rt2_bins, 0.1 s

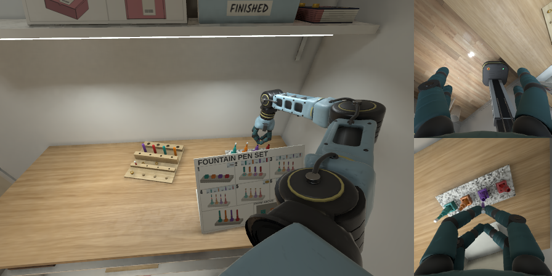R 331 -660 156, 0 0 -100, -89 -46 0, 1, tips 19 -8 131, 19 9 131, -19 7 130, -19 -4 130. L 509 213 387, 0 0 -100, 0 -100 0, 112, tips 19 66 131, 19 -66 131, -19 -66 131, -19 66 131. Base. Head -46 41. Camera 112 -62 679, 52 -54 -66, -72 -70 0

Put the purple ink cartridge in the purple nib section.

0 128 128 126 128 128 128 255 128 128 128 128 128 128 128 128 128 128 128 128 128 128 128 128 128 128 0 128 128 128 128 128 128 128 128 128 128 128 128 128 128 128 128 128
